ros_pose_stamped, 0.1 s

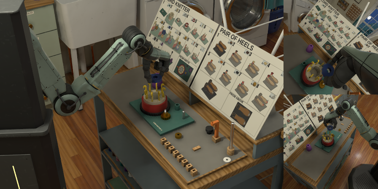R 341 -465 213, 0 1 -100, 68 -73 0, 29, tips 20 23 148, 20 89 150, 8 54 76, -14 51 67. Base. Camera -1246 -459 1202, 83 3 -56, 0 -100 -5
pose: {position: {x: 0.3408, y: -0.4651, z: 0.2129}, orientation: {x: -0.930, y: -0.367, z: -0.003, w: 0.003}}
gripper: {position: 0.0293}
thumb: {thumb_x: 0.0196, thumb_y: 0.0228, thumb_z: 0.1482}
index: {index_x: 0.0197, index_y: 0.0887, index_z: 0.1499}
middle: {middle_x: 0.0084, middle_y: 0.0537, middle_z: 0.0762}
ring: {ring_x: -0.0136, ring_y: 0.0512, ring_z: 0.0673}
base: {forward: 0.0000, left: 0.0000, turn_left: 0.000}

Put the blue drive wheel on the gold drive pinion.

pose: {position: {x: 0.3056, y: -0.4954, z: 0.1858}, orientation: {x: -0.927, y: -0.375, z: 0.000, w: 0.000}}
gripper: {position: 0.0142}
thumb: {thumb_x: 0.0206, thumb_y: 0.0354, thumb_z: 0.1462}
index: {index_x: 0.0217, index_y: 0.0759, index_z: 0.1478}
middle: {middle_x: 0.0084, middle_y: 0.0537, middle_z: 0.0761}
ring: {ring_x: -0.0136, ring_y: 0.0512, ring_z: 0.0672}
